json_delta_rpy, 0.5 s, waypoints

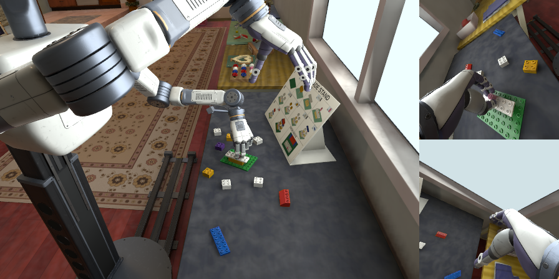R 620 76 491, 0 0 -100, 100 0 0, 96, tips 15 -12 123, 21 106 124, 4 106 125, -13 107 122, -28 104 102. L 465 349 52, 0 -2 -100, -49 87 -2, 14, tips 15 -31 125, 23 -60 125, 6 -60 125, -10 -43 56, -22 -42 51. Base. Camera 663 -511 734, -28 77 -57, 95 31 -6

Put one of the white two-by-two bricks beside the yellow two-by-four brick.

{"right": {"position": {"x": -0.2, "y": 0.1, "z": 0.2}}, "left": {"position": {"x": -6.7, "y": -85.1, "z": 16.5}, "rotation": {"roll": 0.8, "pitch": 0.1, "yaw": -6.4}, "grip": 0.49, "thumb": {"thumb_x": 0.0, "thumb_y": 15.6, "thumb_z": -0.1}, "index": {"index_x": 0.1, "index_y": -18.1, "index_z": 0.0}, "middle": {"middle_x": 0.0, "middle_y": -18.7, "middle_z": 0.1}, "ring": {"ring_x": 0.5, "ring_y": 2.1, "ring_z": 8.9}, "little": {"little_x": 1.3, "little_y": 3.2, "little_z": 8.6}}, "base": {"forward": 0.1, "left": -0.2, "turn_left": 0.0}}
